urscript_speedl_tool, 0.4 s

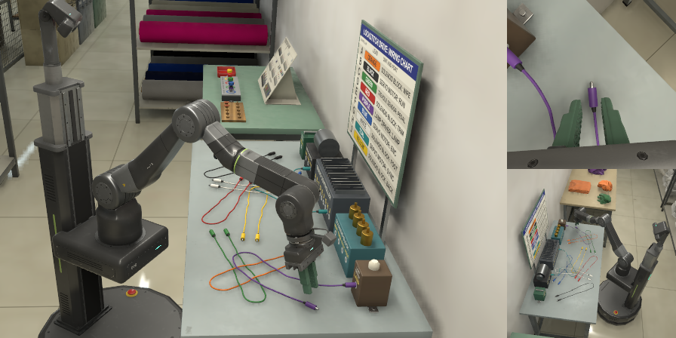R 185 856 1112, 24 96 -16, -58 1 -82, 21. Base. Camera 921, 2 43 90, 100 -5 0

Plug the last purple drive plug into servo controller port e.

speedl(in_tool([-0.004, 0.001, 0.024, 0.00, 0.00, 0.00]), a=5)
rq_move(205)
set_base([0.000, 0.000, 0.000])
